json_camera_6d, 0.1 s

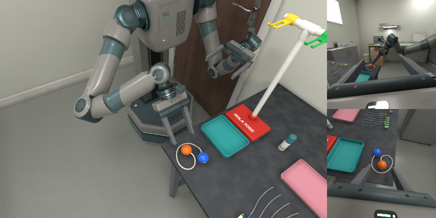R 74 106 728, 34 90 27, -83 42 -36, 76. L 243 -181 787, -72 54 -43, -69 -64 35, 128. Camera 1444, 0 -63 -78
{"right": {"position": [0.074, 0.106, 0.728], "rotation": [0.438, 0.109, -0.892, -0.834, 0.419, -0.358], "gripper": 0.076}, "left": {"position": [0.243, -0.181, 0.787], "rotation": [0.082, -0.549, -0.832, -0.688, -0.635, 0.351], "gripper": 0.128}}

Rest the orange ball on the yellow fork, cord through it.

{"right": {"position": [0.076, 0.112, 0.730], "rotation": [0.438, 0.110, -0.892, -0.834, 0.420, -0.357], "gripper": 0.073}, "left": {"position": [0.243, -0.181, 0.787], "rotation": [0.082, -0.548, -0.832, -0.688, -0.636, 0.350], "gripper": 0.128}}
